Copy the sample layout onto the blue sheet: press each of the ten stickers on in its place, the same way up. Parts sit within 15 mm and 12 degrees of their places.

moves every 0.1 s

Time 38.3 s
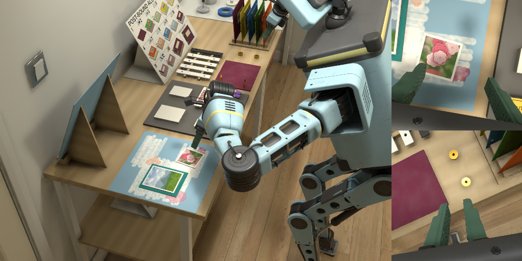C541 R570751689468593520553500585020e655712713 L503771548470595506539506592084e529723466

L535503538502497499500
L534502538502497498500
L534503537503497498500
L531502533503497499500
L525502527502498499500
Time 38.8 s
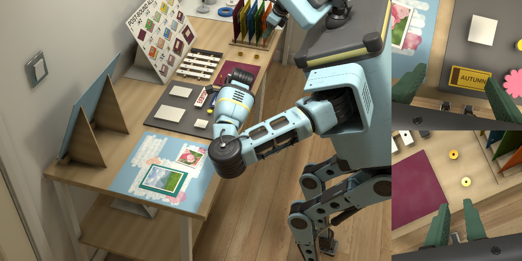C541 R570751689468593520553500585020e655712713 L520772567472595509533501594084e521731486

L519501520501498499500
L510501511
hold
hold
hold
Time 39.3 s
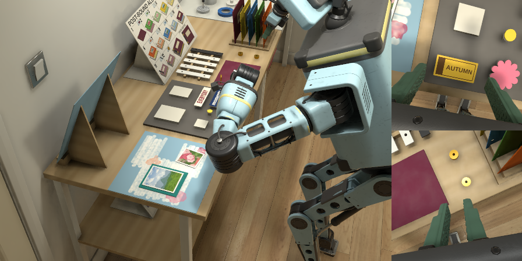C541 R570751689468593520553500585020e655712713 L524772571472596509532500595084e519734493

hold
L497510501
L494520502
L494521501
L495516501
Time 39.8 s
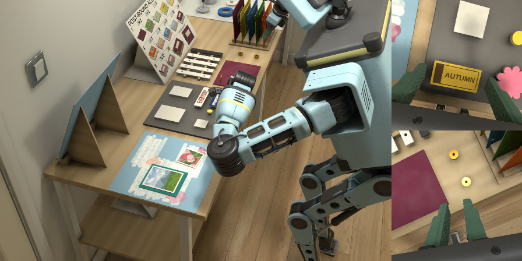C541 R570751689468593520553500585020e656712713 L521779571472596509532500595084e520736492

L497509501
hold
hold
L500500500
L500500500500500500478
hold
